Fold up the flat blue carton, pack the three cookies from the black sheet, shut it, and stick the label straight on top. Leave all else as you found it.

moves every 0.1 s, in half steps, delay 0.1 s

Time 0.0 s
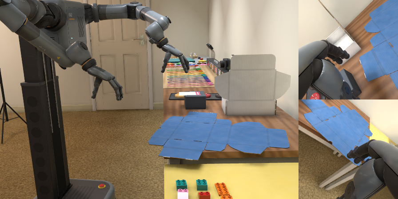C514 R451575568499600500598501482096t517487622i529606624m506607625r482607621e361476535 L529559632500600499402500519096t517513622i529394623m506393625r482393621e479483718

hold
B500500498
B500500492
B500500483
B500500473
R498500498 B500500464
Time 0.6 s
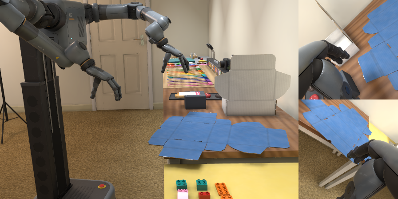C514 R448575566499600500598501479096t517487622i529606624m506607625r482607621e356476536 L528559627500600499402500522096t517513622i529394623m506393625r482393621e481483714

L499500496 B500500457
B500500450
R498500500 B500500445
L498498500 B500500438
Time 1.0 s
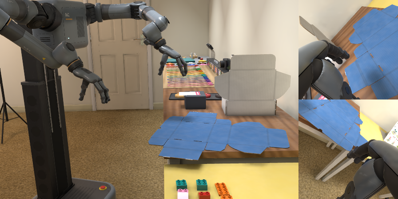C514 R436575557499600500595501468096t517487622i529606624m506607625r482607621e343476539 L523559609499600499405500532096t517513622i529394623m506393625r482393621e486483702

R498500500 B500500433
B500500427
B500500423
B500500420
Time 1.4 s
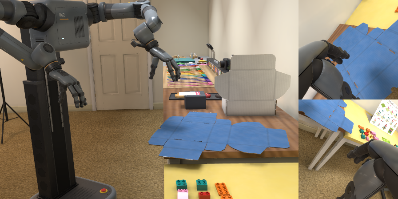C514 R414575547499600500586501450096t517487622i529606623m506607625r482607621e319476547 L509559581499600499414500550096t517513622i529394623m506393625r482393621e491483680

B500500418
L500500500 B500500416
R498498502 B500500416
B500500417
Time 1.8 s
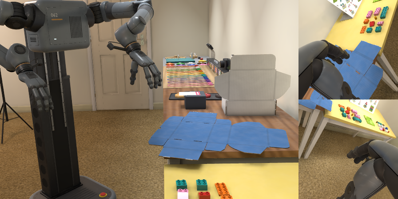C514 R381575541499600501569501428096t517487622i529606623m506607625r482607621e287476570 L482559547499600500431500572096t517513622i529394623m506393625r482393621e491483643

B500500418
B500500420
B500500422
B500500426
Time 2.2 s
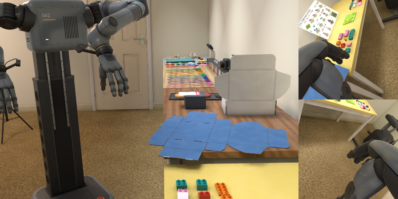C514 R351575543500600501550501413096t517487622i529606623m506607625r482607621e267477594 L451559524499600500450500587096t517513622i529394623m506393625r482393621e483483616

R502500500 B500500431
B500500437
B500500444
B500500450
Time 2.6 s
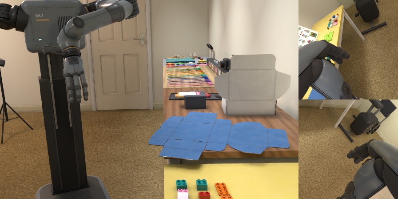C514 R328575550500600501532501405096t517487622i529606623m506607625r482607621e256476615 L422559512499600500468500595096t517513622i529394623m506393625r482393621e472483596

B500500457
L504500503 B500500465
B500500473
R502500498 B500500481
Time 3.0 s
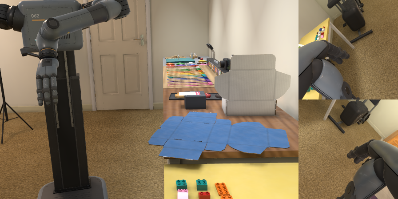C514 R314575556500600501520501402096t517487622i529606624m506607625r482607621e251476629 L403559507499600500480500598096t517513622i529394623m506393625r482393621e464483585

B500500490
L504500499 B502500497
R502498500 B508500501
B517500501
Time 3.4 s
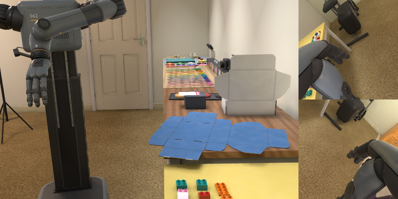C514 R312575558500600501517501401096t517487622i529606624m506607625r482607621e251476630 L399559507499600500483500599096t517513622i529394623m506393625r482393621e463483583

L501502496 B527500501
R502504492 B537500500
B545500500
B552500500
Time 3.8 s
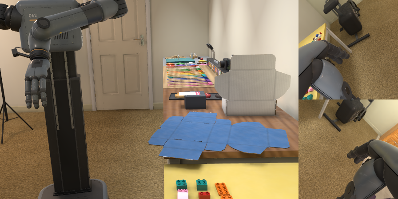C514 R314574547500600500517500401096t517487622i529606624m506607625r482607621e253476619 L401558497499600500483500599096t517513622i529394623m506393625r482393621e465483573

B558500500
B562500500
B565500500
B567500500
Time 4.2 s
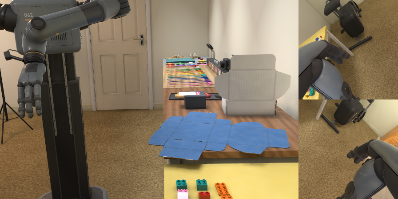C514 R318575523500600501517501401096t517487622i529606624m506607625r482607621e257476595 L406559472499600500483500599096t517513622i529394623m506393625r482393621e469483549

B568500500
B566500500
B564500500
B560500500
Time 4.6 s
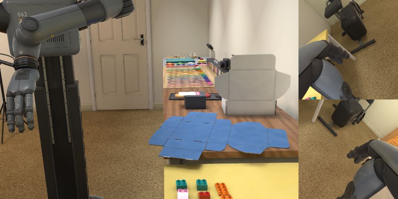C514 R324575490500600501517501401096t517487622i529606623m506607625r482607621e263476559 L411559439499600500483500599096t517513622i529394623m506393625r482393621e475483514

B555500500
B548500500
B541500500
B532500500
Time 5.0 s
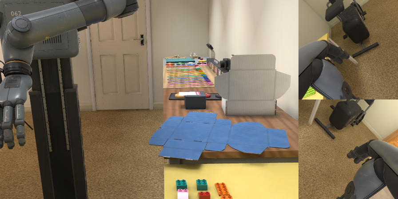C514 R327575467500600501517501401096t517487622i529606623m506607625r482607621e266476538 L415559417499600500483500599096t517513622i529394623m506393625r482393621e479483492

B522500500
B513500500
B505500501
B500500506
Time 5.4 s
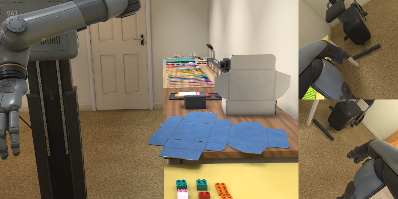C514 R329575459500600501517501401096t517487622i529606623m506607625r482607621e267476532 L416559408499600500483499599096t517513622i529394623m506393625r482393621e480483486

B499500513
B500500523
B500500531
L505502497 B500500538
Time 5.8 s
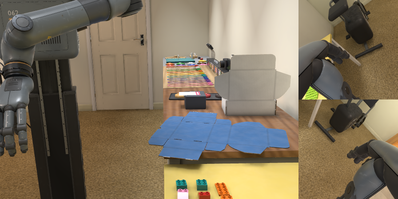C514 R332575458500600501520501402096t517487622i529606623m506607625r482607621e269476528 L421558410499600500480500598096t517513622i529394623m506393625r482393621e482483489

B500500544
R502498502 B500500550
L502498502 B500500557
R502500500 B500500563
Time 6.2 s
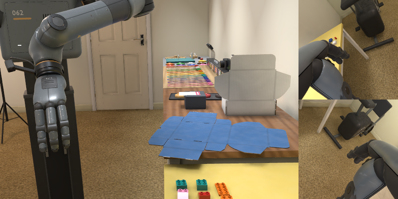C514 R349575450500600501535501406096t517487622i529606623m506607625r482607621e277476507 L444559416499600500465500594096t517513622i529394623m506393625r482393621e494483506

B500500568
L502502500 B500500572
R502498500 B500500576
B500500579
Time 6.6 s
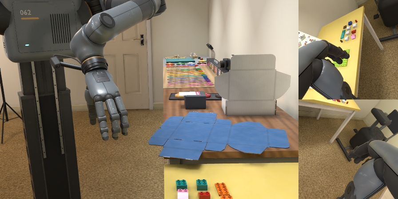C514 R373575444499600501553501415096t517487622i529606623m506607625r482607621e292476484 L474559430499600500447500585096t517513622i529394623m506393625r482393621e504483529

L500498502 B500500583
B500500585
B500500585
B500500585
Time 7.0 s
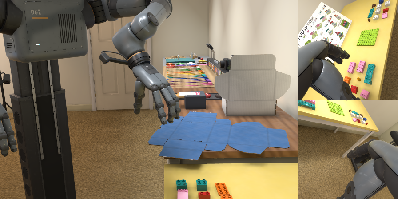C514 R404575443499600501572501431096t517487622i529606623m506607625r482607621e315476462 L504559455499600500428500569096t517513622i529394623m506393625r482393621e510483559

B500500585
B500500584
B500500582
B500500577
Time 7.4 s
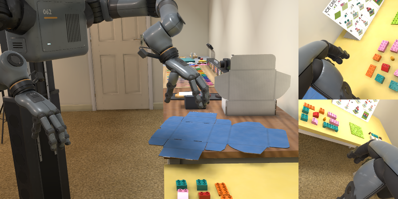C514 R433575451499600500587501451096t517487622i529606623m506607625r482607621e342476447 L528559487499600499413500549096t517513622i529394623m506393625r482393621e507483588

B500500574
B500500570
B500500566
B500500560
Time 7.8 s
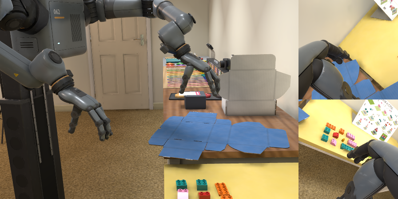C514 R455575461499600500595501469096t517487622i529606623m506607625r482607621e362476440 L540559515500600499405500531096t517513622i529394623m506393625r482393621e502483607

B500500553
R498500500 B500500547
L498500498 B500500540
B500500532
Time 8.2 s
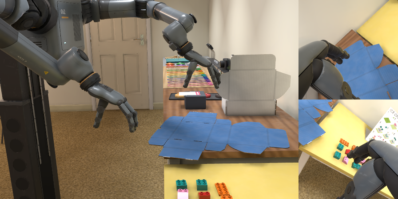C514 R471575473499600500599501485096t517487622i529606623m506607625r482607621e383476437 L547559540500600499401500515096t517513622i529394623m506393625r482393621e493483625

B500500525
R498500498 B500500517
L499498496 B500500510
hold
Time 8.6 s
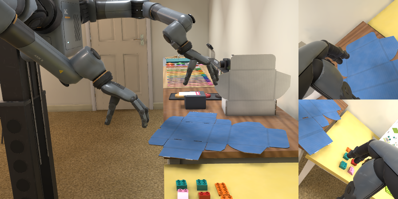C514 R478575480499600500600501493096t517487622i529606623m506607625r482607621e393476437 L548559553500600499400500507096t517513622i529394623m506393625r482393621e488483633

hold
L500500500
hold
hold
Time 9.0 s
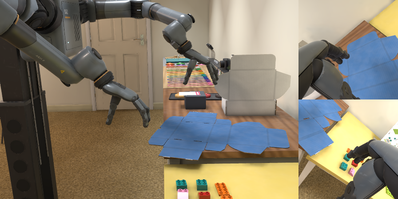C514 R478575480499600500600501494096t517487622i529606623m506607625r482607621e393476437 L548559553500600499400500506096t517513622i529394623m506393625r482393621e488483633

L498500500
L493502493493498503500
L484506478482494509500
L470510465470488516500e498514508
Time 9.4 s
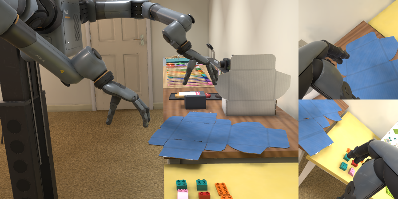C514 R478575480499600500600501494096t517487622i529606623m506607625r482607621e393476437 L546559550497600493400497504096t517513622i529394623m506393625r482393621e488484633

L457510451456482524500e498516512
L449502439445476530500e494526519
L441492427433468540500e494534519
L442476421425460548500e491536523
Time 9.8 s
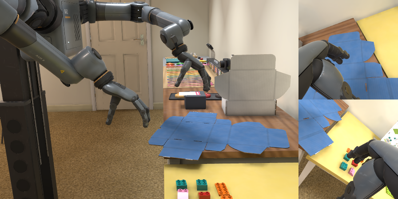C514 R478575480499600500600501494096t517487622i529606623m506607625r482607621e394476437 L537560539483590461402479494096t517513622i529394623m506393625r482393621e487487635

L447456420415452558500e489542524
L461434431409442569500e483546533
L480416445404434581500e478552536
L506404469400428590500e477552534
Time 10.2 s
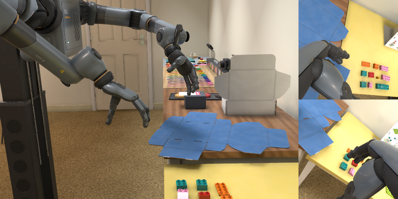C514 R478575480499600500600501494096t517487622i529606623m506607625r482607621e393476437 L526544519482527405435425491096t517513622i529394623m506393625r482393621e484498642

L535402497398422602500e470558539
L563412531396418610500e466558538
L583432566395416616500
L596462599394414620500
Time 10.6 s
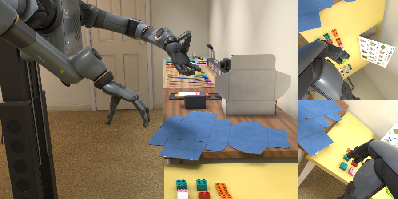C514 R478575480499600500600501494096t517487622i529606623m506607625r482607621e393476437 L538525523537468413494406532096t517513622i529394623m506393625r482393621e479506648

L597500626395414618500
L587538646395414616500
L569574657396412612500e446554534
L544600658401412607500e449542533
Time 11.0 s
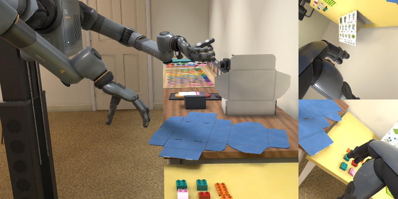C514 R478575480499600500600501494096t517487622i529606623m506607625r482607621e394476437 L562531557599499490510477597096t517513622i529394623m506393625r482393621e467519658

L516618652407412600500e449536531
L488628640416412591500e449532529
L465628626426414583500e452528525
L448622608436418575500e455522522
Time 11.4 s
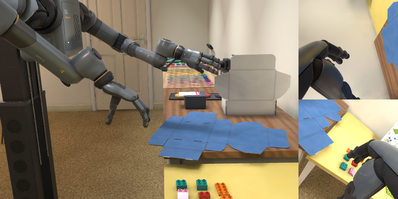C514 R478575480499600500600501494096t517487622i529606623m506607625r482607621e393476437 L561556585574563524454522586096t517513622i529394623m506393625r482393621e459525663

L435612591446422567500e457518520
L430596576456428558500e462514517
L429582561465436550500e467512514
L436564546475448542500e473508511
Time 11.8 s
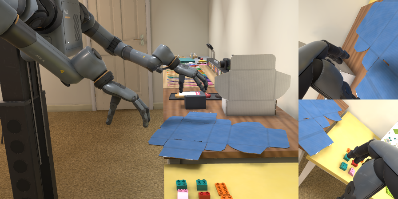C514 R478575480499600500600501494096t517487622i529606623m506607625r482607621e393476437 L546580604522596519409513539096t517513622i529394623m506393625r482393621e450529668

L444548534481458533500e480506510
L456534524487468524500e486504507
L473520515493480515500
L489508506498492508500
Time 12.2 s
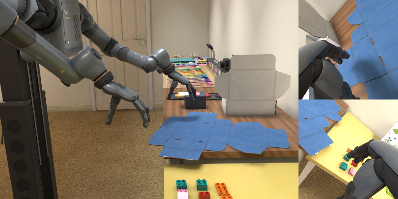C514 R478575480499600500600501494096t517487622i529606623m506607625r482607621e393476437 L534590610495600507401494509096t517513622i529394623m506393625r482393621e445530670

hold
hold
hold
Re488512498
